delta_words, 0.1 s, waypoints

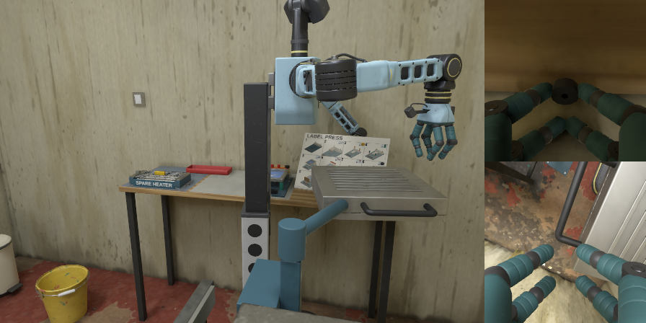R 502 211 887, 0 100 0, -25 0 97, 21, tips 19 -18 131, 19 18 131, -19 18 131, -19 -18 131. L 617 517 1805, 9 93 34, -97 0 26, 21, tips 19 18 130, 19 -19 131, -19 -7 127, -19 7 127. Base. Camera 1426, 0 25 97, 100 2 0

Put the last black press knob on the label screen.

R left 1 tipaway 1 close 1t500501500i500500500m500499500r500501500 L left 3 up 62 near 5 cw 1 close 15t500488496i500521491m500506497r500494496 B499500500
